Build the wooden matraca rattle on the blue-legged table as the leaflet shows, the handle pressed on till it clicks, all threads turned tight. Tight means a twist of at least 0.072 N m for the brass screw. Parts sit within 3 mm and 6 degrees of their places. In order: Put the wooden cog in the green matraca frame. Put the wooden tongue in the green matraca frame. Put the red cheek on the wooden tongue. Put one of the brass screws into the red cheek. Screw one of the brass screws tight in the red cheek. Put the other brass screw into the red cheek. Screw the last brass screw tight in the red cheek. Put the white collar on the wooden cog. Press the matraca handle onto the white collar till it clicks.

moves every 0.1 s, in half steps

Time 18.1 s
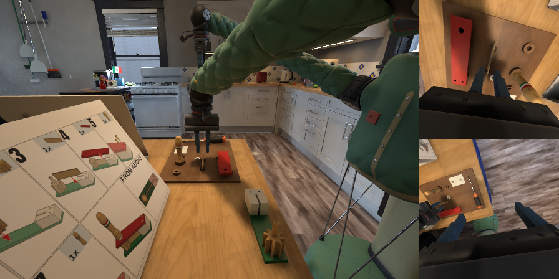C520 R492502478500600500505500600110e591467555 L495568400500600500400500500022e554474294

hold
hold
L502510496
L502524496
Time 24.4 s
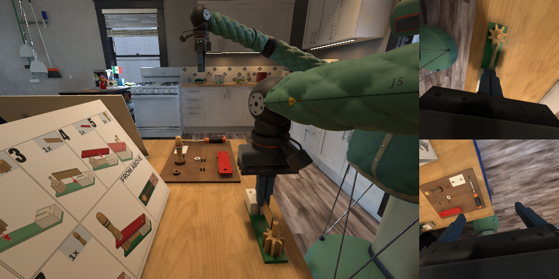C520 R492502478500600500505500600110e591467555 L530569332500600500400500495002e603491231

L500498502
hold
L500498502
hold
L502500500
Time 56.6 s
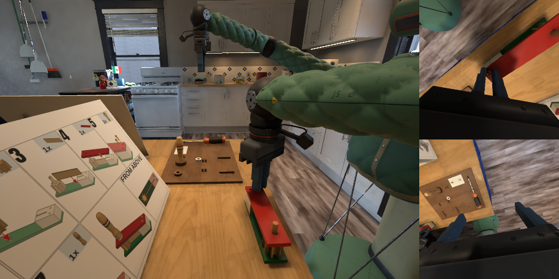C520 R492502478500600500505500600110e591467555 L532570348500600500424500435015e591501237

L502490502
L502482502
L502482500500468500500
L502490500500422500500e494492506
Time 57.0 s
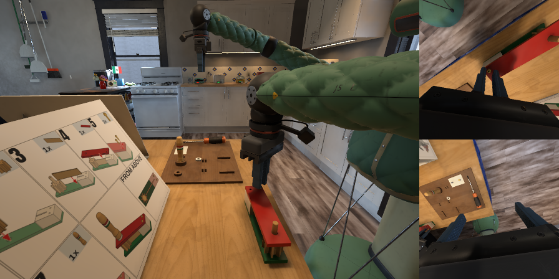C520 R492502478500600500505500600110e591467555 L532567347500600500435500424015e591500237

L502496500500394500500e492488510
L502498502500386500500
L502498502500386500485e492492508
L502498500500384500500
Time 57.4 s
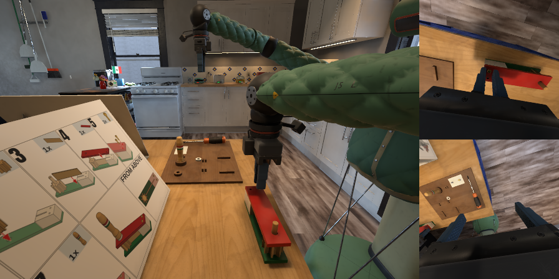C520 R492502478500600500505500600110e591467555 L532567348500600500512500401015e592498237

L502496500500388500500
L504496500500388500500e492490510
L502496502500386500500
L502496502498386500500
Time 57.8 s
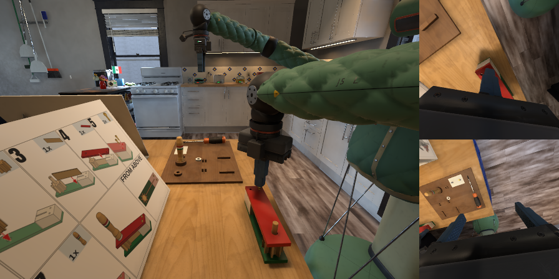C520 R492502478500600500505500600110e591467555 L532567348500600500574500433000e592496237

L502498500498386500500e490492510
L502498500500386500500
L502496500500386500500e494490506
L502498500500386500500e492484510
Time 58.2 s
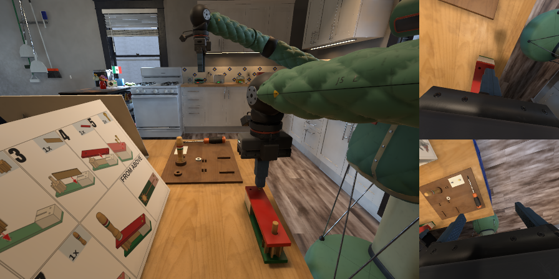C520 R492502478500600500505500600110e591468555 L532567347500600500598500519000e592494238

L502496502500386500500
L502496502500388500500
L502498500500386500500e492490510
L502498500500386500500
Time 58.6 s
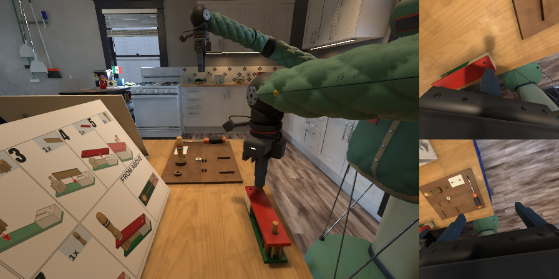C520 R492502478500600500505500600110e591467555 L532567347500600500553500585000e592492238

L502496502500386500500e492486510
L502496502500386500500
L502496502500386500500e492488510
L502498500500386502500
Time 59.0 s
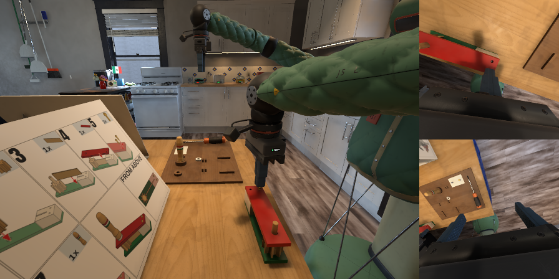C520 R492502478500600500505500600110e591467555 L532567348500600500473500596000e593489239

L502498500500384502500e492486512
L502498500500386500500
L502496502500388500500e490486512
L502500500500386500500
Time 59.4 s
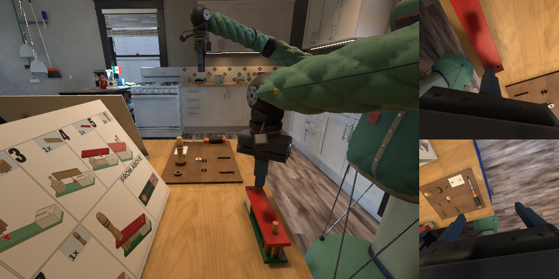C520 R492502478500600500505500600110e591467555 L532567348500600500416500554000e593486240

L502500500500386500500e492486512
L502502500500408500500
L502502502500448502500
L502504502500506502500
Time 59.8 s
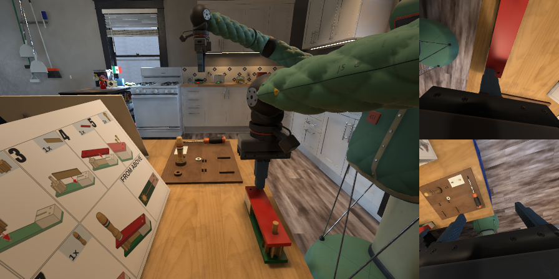C520 R492502478500600500505500600110e591468555 L532568348500600500400500495000e593484241

L502504502500562500500e488510504
L502506500500600498500
L502506500500614500500e488518502
L502506500500616500500
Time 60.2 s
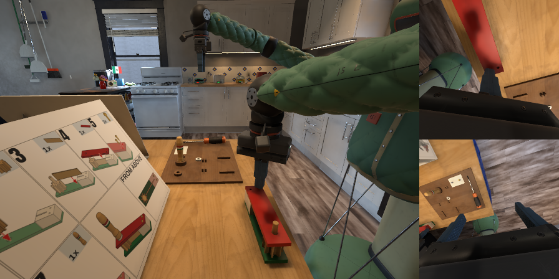C520 R492502478500600500505500600110e590468555 L532568348499600500420500559000e593486240

L502506500500616500500e488518502
L502506500500616500500
L502506500500614500500e488516504
L502506500500616500500
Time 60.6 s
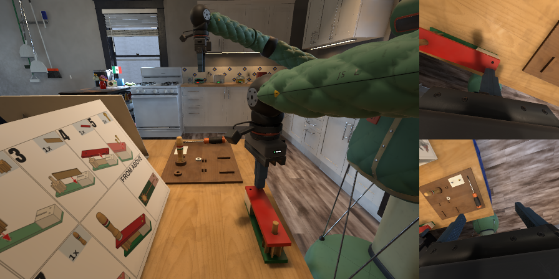C520 R492502478500600500505500600110e590467555 L532568348500600500488500599000e593489239

L502506500498618500500e488516502
L502506500498618500500
L502506500498616500500e488514504
L502506500500616500500
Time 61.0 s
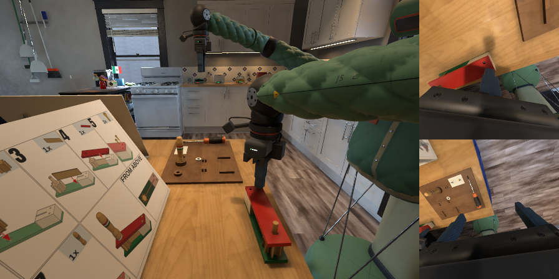C520 R492502478500600500505500600110e590468555 L532568348500600500557500582000e592492239

L502506500500618500500e490516502
L502506500500618500500
L502506500500616500500e488512506
L502506500500618500500
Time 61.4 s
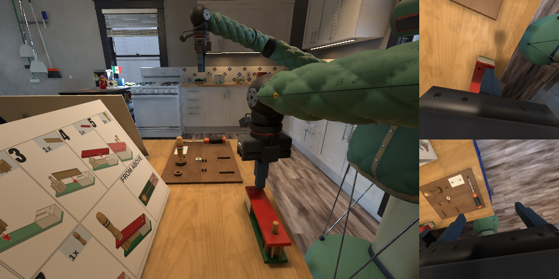C520 R492502478500600500505500600110e590468555 L532568348500600500599500514000e592494238

L502508500500618500500e490512504
L500508500500616500500e490514502
L500508500500618500500e488514504
L502508500500614502500e490516504
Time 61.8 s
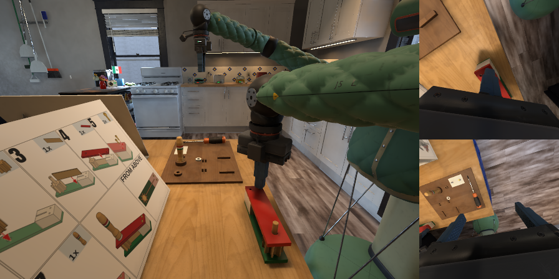C520 R492502478500600500505500600110e590467555 L532568348500600500570500429000e592496238

L502508500500616502500e490516504
L502508500500618500500e490516504
L502508500500618500500e490516504
L502508500500616500500e490516504
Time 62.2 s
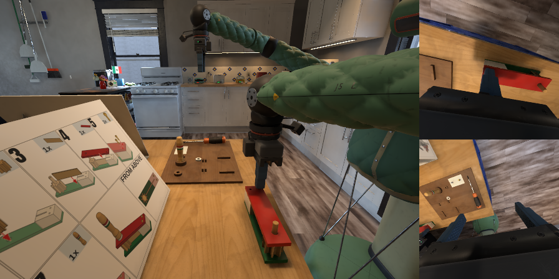C520 R492502478500600500505500600110e590468555 L532568348500600500495500400000e592498237

L502508500500616500500e488516506
L502508502500616500500e488518504
L502508502500606500500e490516502
L502508502500568500500e490512504
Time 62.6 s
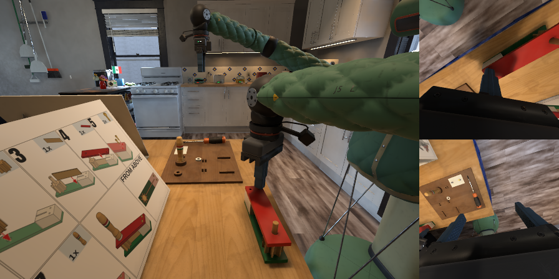C520 R492502478500600500505500600110e590467555 L532568348500600500427499431000e591500237

Le492504504
hold
hold
L502498500
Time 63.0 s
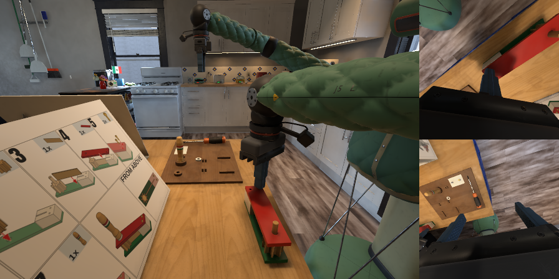C520 R492502478500600500505500600110e590468555 L532568348500600500425499434000e591499237

L502490500500496500500
L502490502500456500500
L504492502502414500500e494494506
L504494500502390500500e494492508
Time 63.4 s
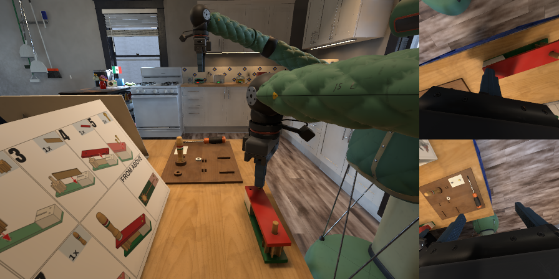C520 R492502478500600500505500600110e591467555 L532567348500600500457500410000e591499237

L502496500500386500500
L502498502500386500500e490492510
L502498502500386500500
L502496500500386500500e492490510
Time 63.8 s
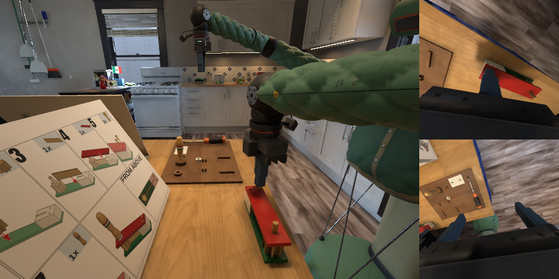C520 R492502478500600500505500600110e591467555 L532567348500600500538500407000e592497237

L502498500500388500500
L502496500500388500500e492490510
L502498500500388500500
L502496502500384500500e490490510
